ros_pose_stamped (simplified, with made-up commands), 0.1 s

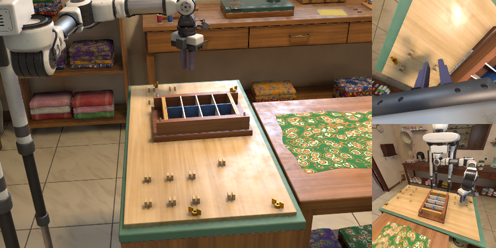R 691 331 131, 0 0 -100, 75 -67 0, 20. Base. Camera 572 -1279 743, 6 88 -46, 100 -8 -2
pose: {position: {x: 0.6914, y: 0.3308, z: 0.1306}, orientation: {x: -0.913, y: -0.409, z: -0.001, w: 0.000}}
gripper: {position: 0.0204}
base: {forward: 0.0000, left: 0.0000, turn_left: 0.000}

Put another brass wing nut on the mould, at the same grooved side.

pose: {position: {x: 0.6365, y: 0.3775, z: 0.1301}, orientation: {x: -0.892, y: -0.452, z: -0.001, w: 0.000}}
base: {forward: -0.0001, left: 0.0001, turn_left: 0.000}
